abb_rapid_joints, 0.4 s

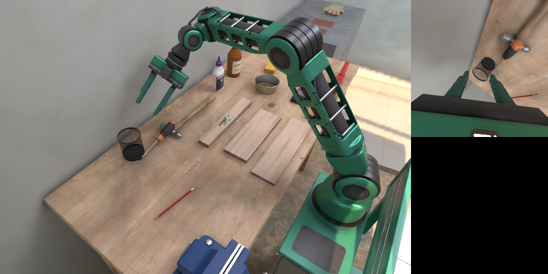R joints -15 32 -33 78 -74 28 123, 944 136 168, 25 62 -75, -88 -17 -44, 63. Camera 343 614 751, 42 -57 -71, -81 -59 0
MoveAbsJ [-14.7,32.1,-32.9,77.8,-74.3,28.2,123.2], vmax, fine, tool0;
g_MoveTo 62.8;

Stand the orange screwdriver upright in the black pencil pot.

MoveAbsJ [3.9,37.1,-13.0,75.2,-79.8,39.8,143.0], vmax, fine, tool0;
g_MoveTo 69.8;
